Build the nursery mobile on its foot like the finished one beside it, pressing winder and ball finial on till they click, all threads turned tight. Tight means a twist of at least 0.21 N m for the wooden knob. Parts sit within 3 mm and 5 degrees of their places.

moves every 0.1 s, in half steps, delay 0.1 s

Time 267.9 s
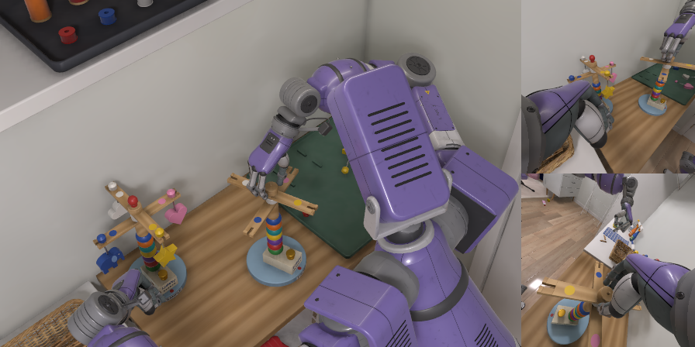C546 R489764489499600500424499434036t515521624i523573626m506573626r490540566e572730538 L432770421547587518535500406000t521456581i517452625m506456574r490460566e465746336

R499500497502386501500
R500502500503388499500e408506465
R500502500503406499500
R500500500502450501500e457488479
hold
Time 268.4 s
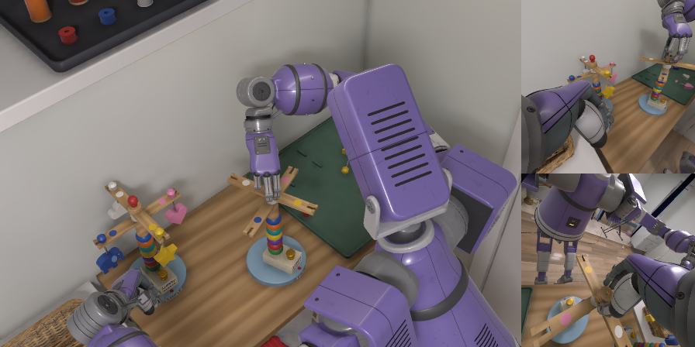C546 R489764489498600499516500401036t515521624i523573626m506573626r490540566e551735533 L432770421547587518535500406000t521456581i517452625m506456574r490460566e465745336

R502498501
hold
R498500499501500498500
Rt500502500i501497500m500497500
R500500500t500505500i501494500m500494500
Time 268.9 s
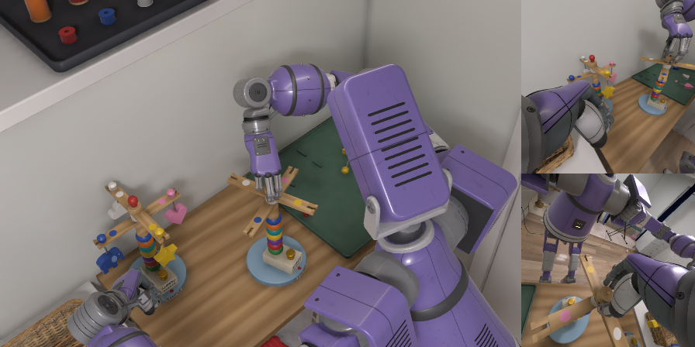C546 R489764489499600500518500402036t515521624i523573626m506572626r490540566e549734532 L432770421547587518535500406000t521456581i517452625m506456574r490460566e465745337

R501498503500502500500i500494500
R501496503500504500500t500504500i500494500m500494500
R500498500500506500500t500499500i500494500m500494500
R500500500500508500500t500502499i500497499m500498499
R500500500500516500500t501509498i499496498m500497498r500500499
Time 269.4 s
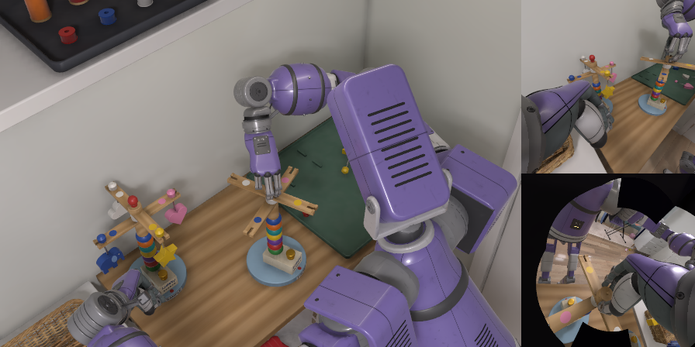C546 R489764489499600500515500401027t515523625i524566626m506565626r490540566e550734532 L432770421547587518535500406000t521456581i517452625m506456574r490460566e465745337

R501500503500550500500t501515497i499494498m500495497r500500497
R501500503499586502500t502515496e576488530
R502500501499606502500t502515497i499492498m500494498r500500497
R501500498497612501500t502513497m500493498r500500497
R501500498497608501500e576466512
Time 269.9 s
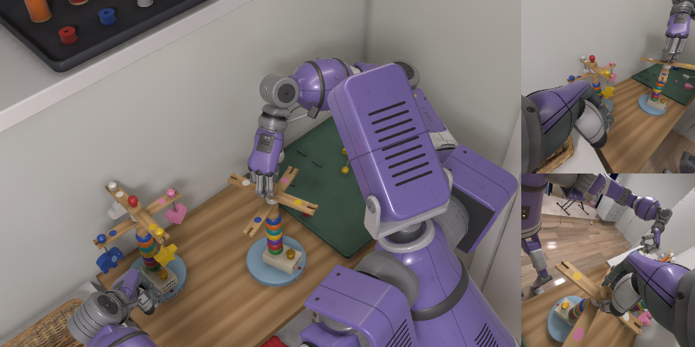C546 R489764490499600501453500412024t514526624i525566626m507566625r490540562e563732537 L432770421547587518535500406000t521456581i517452625m506456574r490460566e465745336

R501500498497604501500t503513497i498492498r500500497
R501500498497604501500
R501500498497604501500t504514497m499493497r500501497
R501500498497604501500e496442480
R501500498497604501500
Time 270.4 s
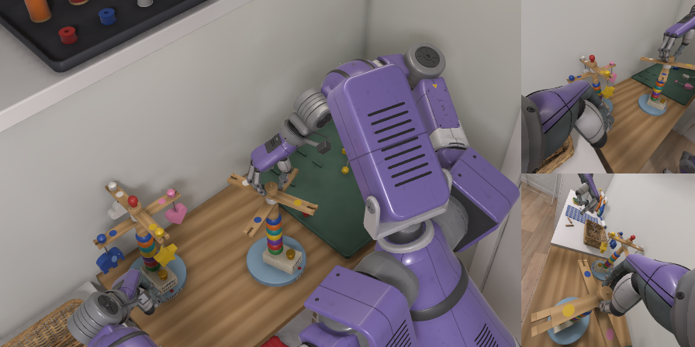C546 R489764490499600500403499478024t514526624i524565626m506565625r490541558e576722537 L432770421547587518535500406000t521456581i517452625m506456574r490460566e465746337

R499500497500608500500r500501499
R499500497500610500500e427436452
R499500497500610500500
R499500497500612500500r500501499e412446432
R499500497501612498500
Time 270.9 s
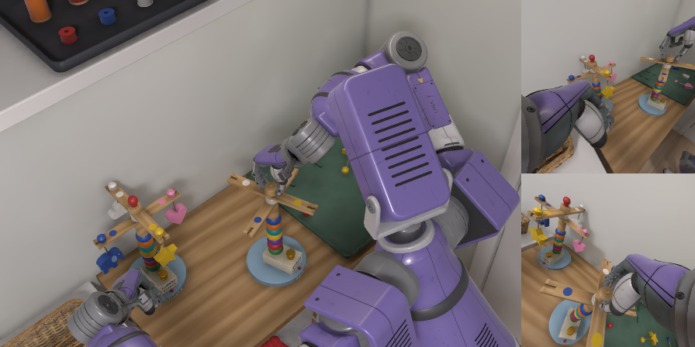C546 R490764490498600499434500575024t514526624i524566626m506565625r490542556e562707527 L432770421547587517535500406000t521456581i517452625m506456574r490460566e465745337

R498500499501612498500e418470428
R498502499501612498500
R499502497501614498500e436488436
R498502499501612498500e447486437
R498502499498612499500e460482438
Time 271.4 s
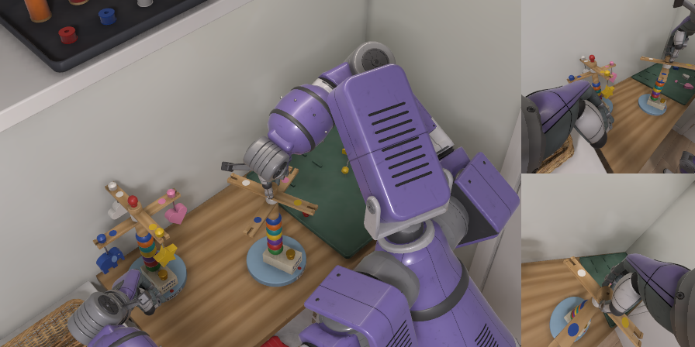C546 R490764490498600500529501596024t514526624i524566626m506565625r490543556e542700510 L432770421547587517535500406000t521456581i517452625m506456574r490460566e465745337

R498500499500592500500e471486452
R498500499500548500500
hold
hold
R498500499501500498500
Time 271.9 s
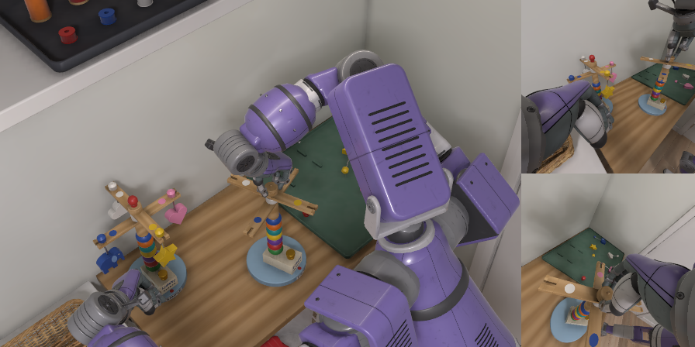C546 R490764490498600500572502569024t514526624i524566626m506565625r490543556e536697501 L432770421547587518535500406000t521456581i517452625m506456574r490460566e465745336

hold
Rt504514496i498491497m500494498
Rt503508498i499495499m500497499
R498500499500496500500t500501500i500499500m500499500
R498500499500472500500t500499500i500501500m500501500
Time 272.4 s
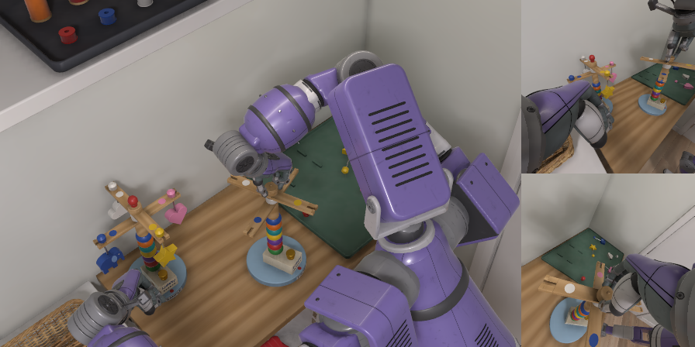C546 R490764489498600500572501569025t515526624i524566626m506566625r490543556e536697501 L432770421547587518535500406000t521456581i517452625m506456574r490460566e465745337

R499500502500432500500t500498500i500501500m500501500
R499500502500400500500t500498500i500502500m500502500e541482525
R500498500502388501500t500497500i500502500m500502500
R501498498502388501500t500496500i500505500m500504500r500499503
R501500498503390499500t500498500r500498506
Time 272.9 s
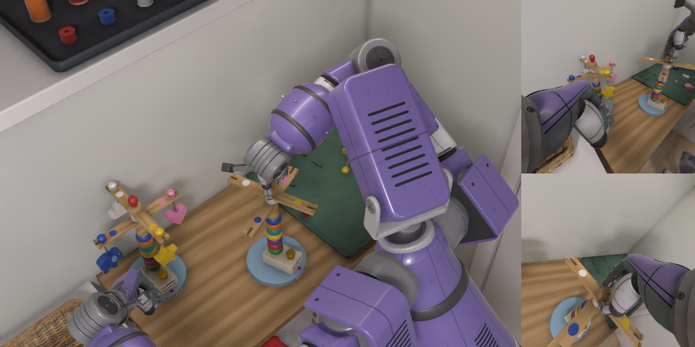C546 R489764489498600500506500600031t515523624i524569626m506569625r490543556e544695506 L432770421547587518535500406000t521456581i517452625m506456574r490460566e465745337

R500502500503390499500r500497507e567538580
R500500500500388500500r500499506
R501500503500386500500r500500504
R501498503502390501500i500499500r500500503e585554564
R502500501502388501500
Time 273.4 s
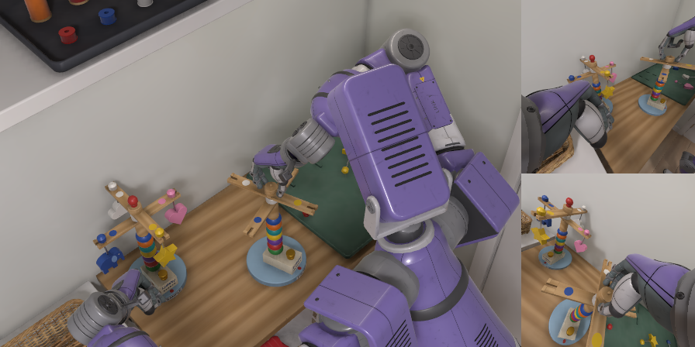C546 R489764489499600500425499566036t515521624i524573626m506572626r490541564e562704525 L432770421547587518535500406000t521456581i517452625m506456574r490460566e465745336

R500500500500394500500
R499502502500396500500
R499500502500400500500
R497500501500402500500e490572522
R497500501501398498500e466582518
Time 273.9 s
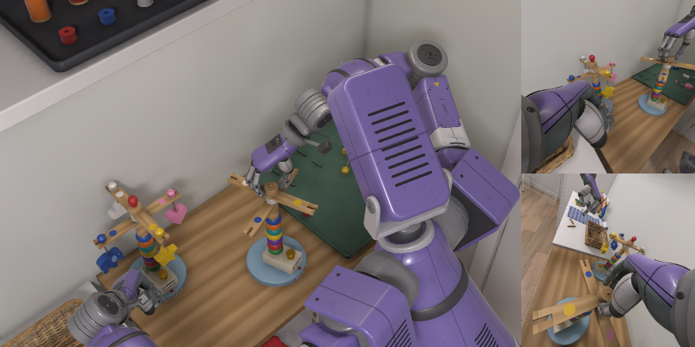C546 R490764489498600501403499475035t515521624i524572626m506572626r490540566e577720536 L432770421547587518535500406000t521456581i517452625m506456574r490460566e465745336

R499502502501390498500
R499500502502388501500
R498500499502386501500e419524481
R499500497503386499500
R499500497503392499500e407502463
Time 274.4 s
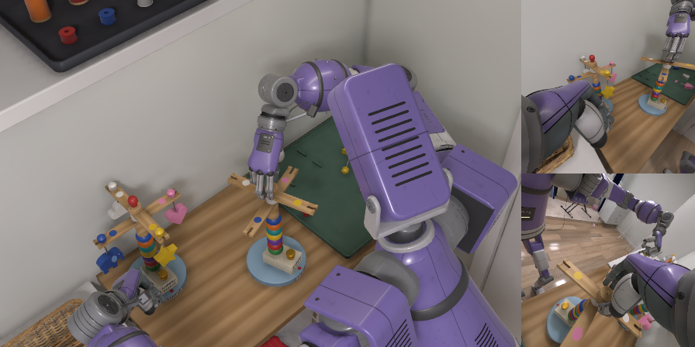C546 R489764490498600500476499403035t515521624i524572626m506572626r490540566e562735537 L432770421547587518535500406000t521456581i517452625m506456574r490460566e465745336

R500502500501428498500
R500500500502470501500e477490488
R502498501502494501500
hold
Rt500502500i500496500m501497500
